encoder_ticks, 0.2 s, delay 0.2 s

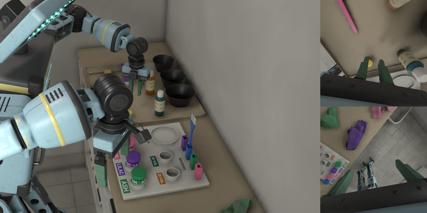R joints 8 120 26 102 -56 102 -132, 340 -439 441, 0 0 -100, -42 -91 0, 110. L joints 89 72 -89 106 89 -78 103, 407 393 100, -3 -10 -99, 94 -34 1, 25. Torso joints 500. Base. Camera 369 -1248 1194, 7 81 -58, 100 -6 4
2141,3414,2340,3205,1416,3210,550,110,3058,2869,1036,3254,3058,1156,3223,25,500,0,0,2048

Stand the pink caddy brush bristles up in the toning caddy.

2141,3414,2341,3205,1416,3210,550,110,2994,2999,1057,3162,3235,1226,3107,25,500,0,0,2048
